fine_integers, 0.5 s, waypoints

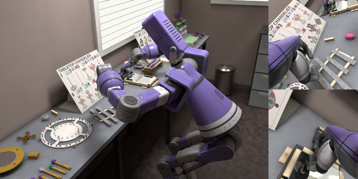R 609 -277 20, -5 3 -100, 100 -6 -5, 11, tips 17 28 107, 18 63 108, 7 44 67, -11 41 60. L 467 232 151, 4 -2 -100, -70 71 -4, 11, tips 18 -29 107, 18 -66 108, 6 -44 74, -10 -41 66. Base. Camera -281 1309 827, 41 -79 -45, -89 -45 -3
60942,-27748,2005,-22494,-21102,265,1059,1691,2802,10701,1777,6322,10812,671,4401,6728,-1060,4145,6011,46703,23159,15086,-11830,28761,-518,1087,1762,-2870,10676,1788,-6556,10825,592,-4360,7388,-978,-4068,6570,0,0,0

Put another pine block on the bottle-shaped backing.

60196,-28528,4258,-22440,-21606,164,1099,1695,2913,10670,1749,6456,10812,571,4365,7367,-960,4045,6511,46704,23159,15086,-11830,28761,-519,1097,1760,-2876,10674,1786,-6546,10818,579,-4377,7324,-976,-4067,6579,3,0,0
